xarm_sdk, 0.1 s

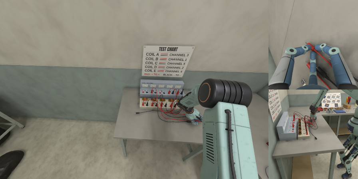R 474 -279 17, -7 -67 -74, 7 74 -67, 14, tips 0 -16 147, 13 6 146, -13 6 146. Base. Camera 56 215 691, 75 5 -66, 6 -100 0
arm.set_servo_cartesian([474.1, -278.5, 16.9, -137.6, -0.2, 174.6])
arm.set_gripper_position(84)
arm.move_thumb(0.0, -15.6, 146.6)
arm.move_index(13.4, 6.3, 146.1)
arm.move_middle(-13.3, 6.4, 145.9)
base.move(0.0, 0.0, 0.0)

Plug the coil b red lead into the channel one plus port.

arm.set_servo_cartesian([473.9, -279.5, 15.1, -137.6, -0.2, 174.7])
arm.set_gripper_position(92)
arm.move_thumb(0.0, -14.8, 146.7)
arm.move_index(13.7, 7.4, 146.6)
arm.move_middle(-13.5, 7.4, 146.4)
base.move(-0.1, 0.0, 0.0)
